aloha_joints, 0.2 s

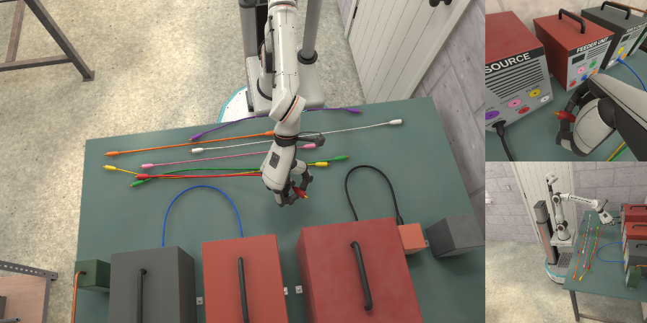R joints 7 -6 110 -16 49 48, 629 -28 953, 26 45 -86, 59 -77 -23, 4, tips 24 48 154, 26 83 156, 9 64 89, -14 60 80, -31 59 73. Torso joints 310. Base. Camera 963 -173 2021, -40 -1 -92, 13 99 -7
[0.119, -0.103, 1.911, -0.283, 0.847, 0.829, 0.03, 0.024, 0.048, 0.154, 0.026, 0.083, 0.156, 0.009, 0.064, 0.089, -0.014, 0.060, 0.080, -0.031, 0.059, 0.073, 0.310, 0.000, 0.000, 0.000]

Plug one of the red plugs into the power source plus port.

[0.022, -0.094, 1.970, -0.552, 0.785, 1.273, 0.00, 0.026, 0.059, 0.149, 0.028, 0.072, 0.151, 0.009, 0.064, 0.090, -0.014, 0.060, 0.079, -0.030, 0.059, 0.073, 0.310, 0.000, 0.000, 0.000]
